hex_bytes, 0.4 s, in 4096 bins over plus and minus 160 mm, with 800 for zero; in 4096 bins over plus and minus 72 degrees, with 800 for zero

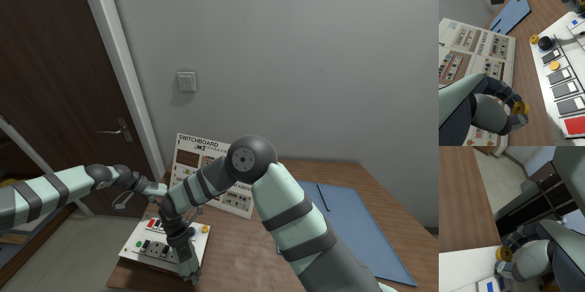R -79 569 146, 0 100 0, 46 0 -89, 21, tips 12 23 104, 20 57 106, 5 56 105, -9 34 56. L -224 527 336, 0 100 0, -96 0 -27, 17, tips 12 -24 104, 20 -54 106, 6 -53 105, -9 -36 47. Base. Camera 1412, 0 59 81, 100 0 0

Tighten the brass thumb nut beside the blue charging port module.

80C7F77FC7FD8017E8C707FD8148008017D47F47FF7F07F98008007F27FD7F8801800800800F9A800800800800800800800800800800800800800800800
